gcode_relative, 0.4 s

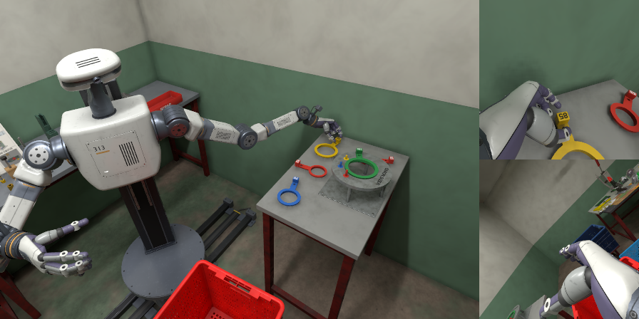R 523 -91 1113, -3 100 -7, 100 3 7, 96, tips 15 -12 123, 21 106 124, 4 106 125, -13 107 122, -28 104 102. L 106 977 792, 70 24 -67, 32 -95 0, 25, tips 15 -19 124, 15 -73 125, 7 -43 74, -10 -40 66, -21 -39 59. Base. Camera 1060 117 1653, -74 26 -62, 38 92 -7

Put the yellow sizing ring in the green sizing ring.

T2 G91 G1 X0.5 Y0.1 Z-1.1 A0.0 B-0.3 C0.2 S16.5
T2 M100 (thumb) 0.1 -3.0 0.0
T2 M100 (index) 0.2 4.4 0.0
